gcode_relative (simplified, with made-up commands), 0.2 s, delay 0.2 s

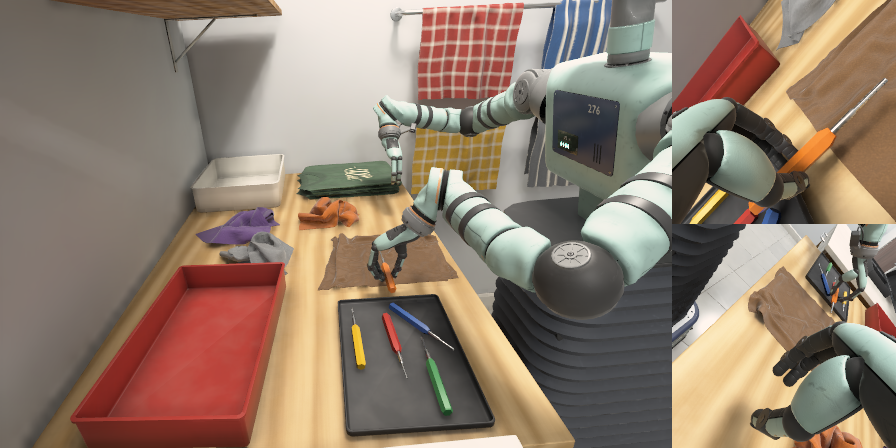R 394 -362 885, 0 0 -100, 8 100 0, 34, tips 13 16 104, 18 62 105, 3 62 105. L 493 56 829, 0 1 -100, -100 2 0, 11, tips 13 -28 104, 17 -52 105, 3 -52 105. Base. Camera 619 715 1258, -4 -90 -43, -100 6 -5

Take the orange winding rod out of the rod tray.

T1 G91 G1 X0.0 Y0.0 Z0.0 A0.0 B0.0 C0.0 S33.9
T2 G91 G1 X-7.9 Y-33.7 Z-5.5 A0.0 B0.0 C0.0 S0.0
